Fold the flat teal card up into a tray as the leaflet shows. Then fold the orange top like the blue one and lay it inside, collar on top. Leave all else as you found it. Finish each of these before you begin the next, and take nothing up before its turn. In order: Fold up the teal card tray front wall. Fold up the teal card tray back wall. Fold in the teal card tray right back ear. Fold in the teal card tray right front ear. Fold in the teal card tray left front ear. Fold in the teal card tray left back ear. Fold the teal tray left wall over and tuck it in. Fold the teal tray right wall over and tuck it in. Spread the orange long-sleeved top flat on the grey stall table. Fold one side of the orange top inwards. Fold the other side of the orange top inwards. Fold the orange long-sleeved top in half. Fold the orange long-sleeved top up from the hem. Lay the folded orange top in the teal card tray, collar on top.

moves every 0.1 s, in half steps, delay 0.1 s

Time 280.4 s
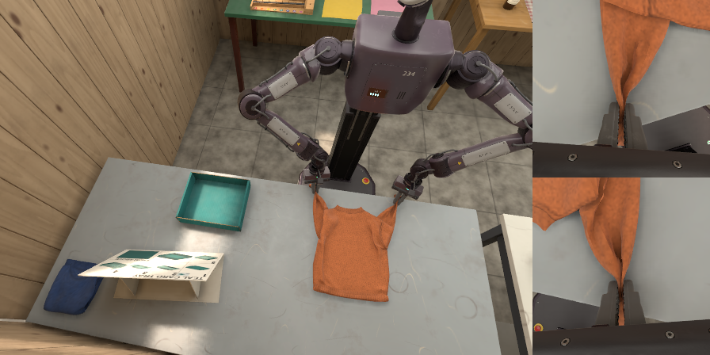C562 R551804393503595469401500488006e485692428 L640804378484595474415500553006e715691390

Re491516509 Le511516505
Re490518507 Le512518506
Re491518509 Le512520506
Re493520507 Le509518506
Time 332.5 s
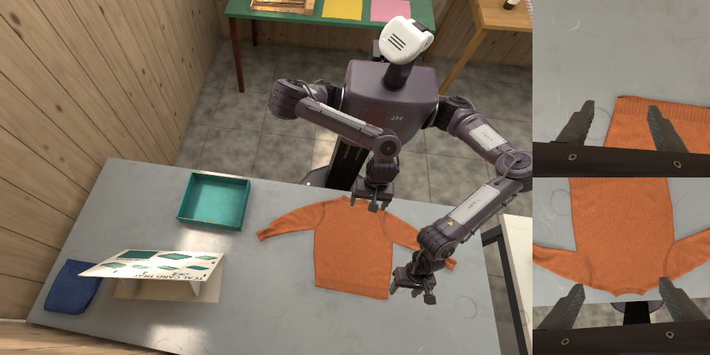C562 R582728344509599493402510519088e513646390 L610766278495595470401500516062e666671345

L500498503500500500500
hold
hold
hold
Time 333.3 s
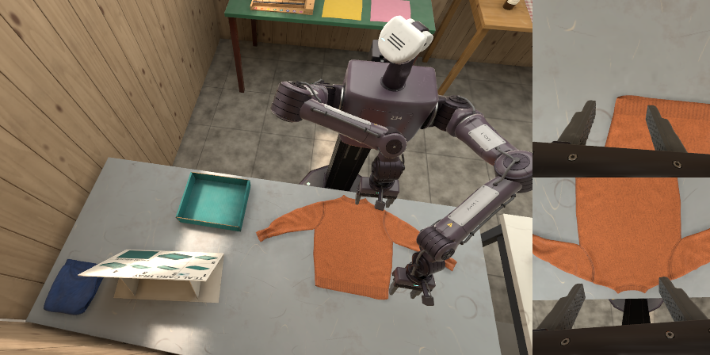C562 R588731347509599493402510517083e517647387 L610767278494596472402499517059e666672345

R559536522501500502500e554508469 L500522507506500501500
R559540522501500502494e556514468 L500522507507500500496
R557542521501500502500 L499524508507500500500e489530491
R557544521501500502495 L499526508506500501497e493532490
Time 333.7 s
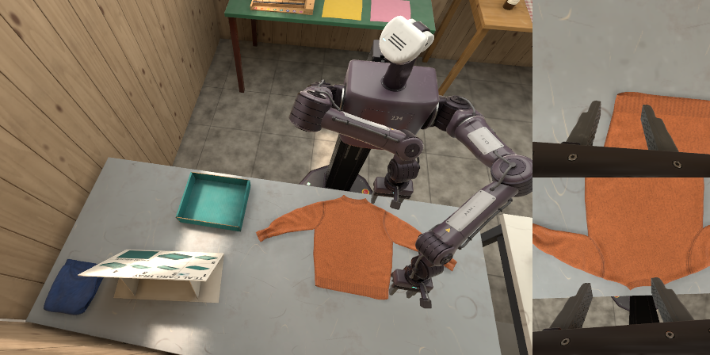C562 R602740351507600495402508517070e529649380 L610773279494597477402498517048e665675343

R557548521501500502500 L502528506506500501500e491530491
R554552521501500502495 L499528506507502500496e484522494
R550554519501500502500 L499528508507500500500e478522493
R547554518501500502494 L497528507507500500496
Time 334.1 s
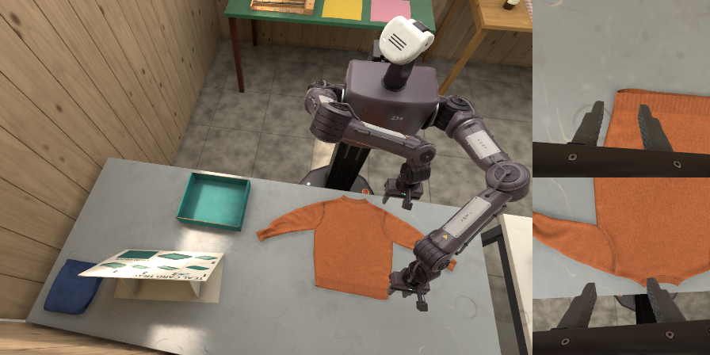C562 R615751355505600496402505517060e543654374 L610780280493598482402497518041e663681342

R542558517501500502500 L497528507507500500500
R538560515501500502494 L500530507507500500497
R532560514501500502500 L499528506508500501500
R526556513501500502500 L499526506508500501500e487538495
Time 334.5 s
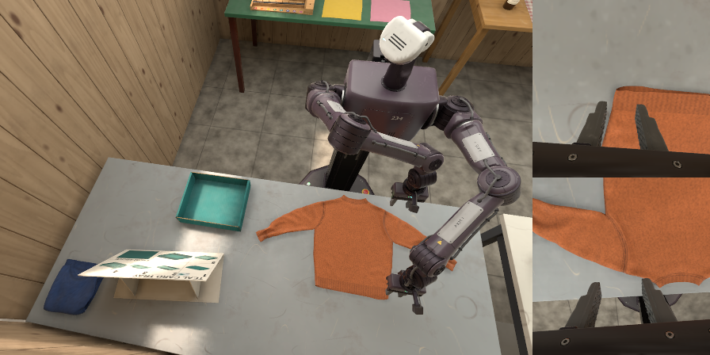C562 R625764359503600498402503517048e556662370 L610787281493599488402496517034e660685341

R516532508e515540487 L498514504e491530494
Re492544481
R497498502e482544481 L498498504
Re484546482
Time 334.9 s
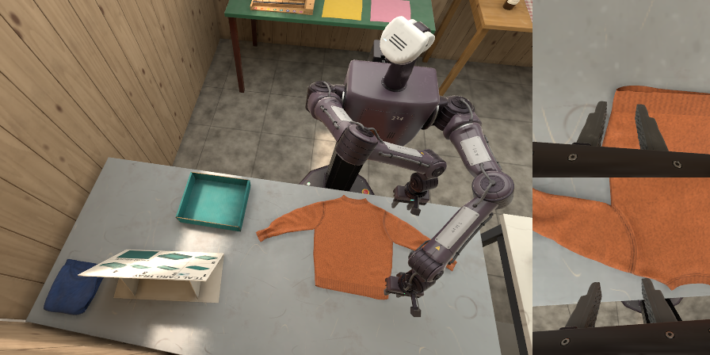C562 R629772360502600498402502517048e560670367 L610791281493599492402494517034e659690340

R502514503500500500495e498544487 L500504503502500499497
R510540507501500502500e517540493 L500516503504500499500
R513556508502500503490 L501526504506502501500
R509558506 L501528504
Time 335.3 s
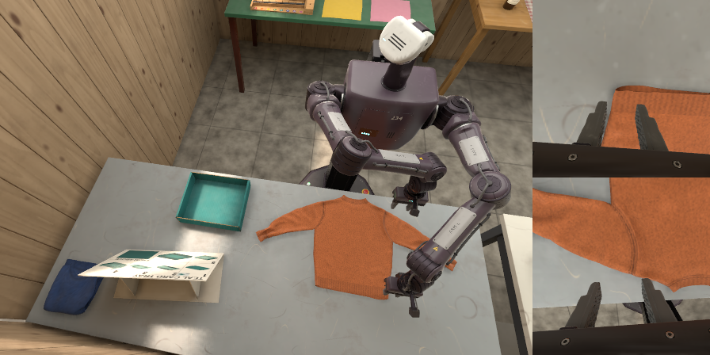C562 R630776360502600499402502517048e560680364 L610792281493600493402494517034e658691340

R505556504501500502488e515544497 L498526504
R501556504e509560496 L498524504
R498556504e498570494 L500522503
R500556503 L500522503
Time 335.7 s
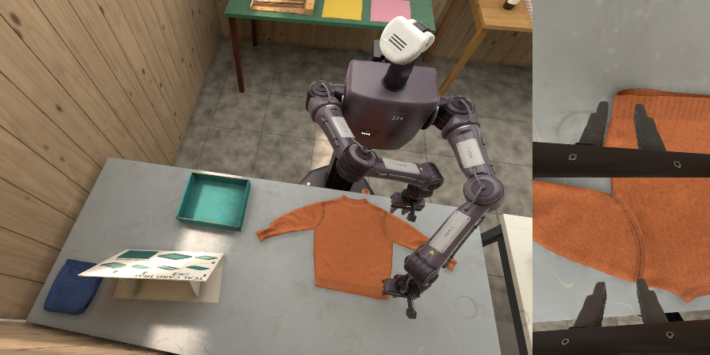C562 R632789361500600500402500518036e564690363 L610799282492600495402494518031e656695340

R498556501e501562502 L500522503
R500556503e493576505 L500520503
R498544504e496556505 L498516504
R497520502e500524503
